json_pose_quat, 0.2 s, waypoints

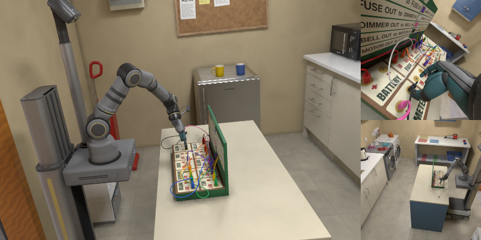R 432 137 87, 21 1 -98, 5 -100 0, 23, tips 13 19 104, 12 73 106, 5 37 63. Base. Camera 448 -1255 756, -2 93 -37, 100 -2 -9
{"arm": {"position": [0.432, 0.137, 0.087], "rotation": [0.004, -0.994, -0.024, -0.104], "gripper": 0.023, "thumb": [0.013, 0.019, 0.104], "index": [0.012, 0.073, 0.106], "middle": [0.005, 0.037, 0.063]}, "base": [0.000, 0.000, 0.000]}

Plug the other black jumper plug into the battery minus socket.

{"arm": {"position": [0.432, 0.139, 0.114], "rotation": [-0.022, -0.986, -0.070, -0.147], "gripper": 0.018, "index": [0.012, 0.062, 0.106], "middle": [0.005, 0.037, 0.062]}}
